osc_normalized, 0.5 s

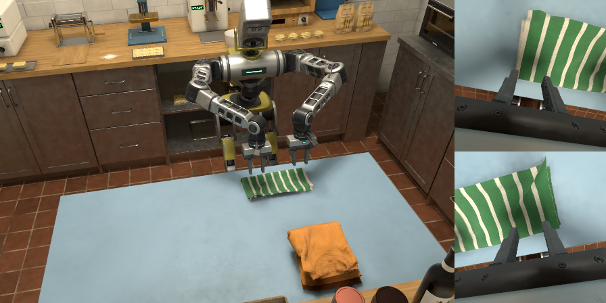R 560 -92 893, 10 0 -99, 0 -100 0, 40. L 546 96 894, 10 0 -100, 0 -100 0, 40. Base. Camera 1720 -397 1932, -78 12 -62, 18 98 -2

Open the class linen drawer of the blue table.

[0.000, 0.000, 0.000, 0.000, 0.000, 0.000, 0.27, 0.000, 0.000, 0.000, 0.000, 0.000, 0.000, 0.27, -0.667, 0.000, 0.000]
